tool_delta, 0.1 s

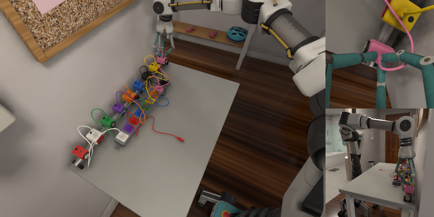R -28 595 847, -12 99 3, -84 -12 52, 1, tips 0 -10 196, 3 5 195, -3 5 196. Base. Camera 681, -3 79 62, 100 4 0

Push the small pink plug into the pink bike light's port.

R500501499501500500499t500500501i503499501m497499501 B500500500
